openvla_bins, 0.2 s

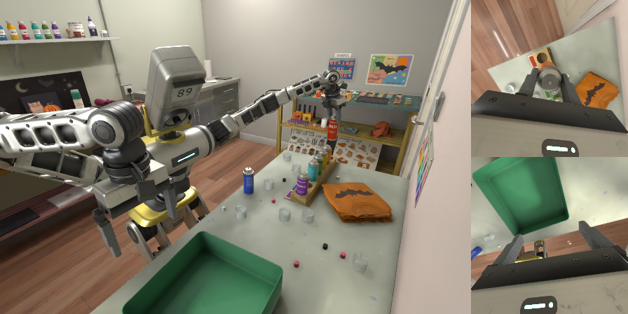R -170 137 455, 4 89 45, -64 37 -68, 110. L 476 -181 1146, 28 82 50, 34 40 -85, 44. Base. Camera 632, -4 -89 -45

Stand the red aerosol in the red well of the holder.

128 128 128 128 128 128 255 135 135 150 128 119 124 64 128 128 128
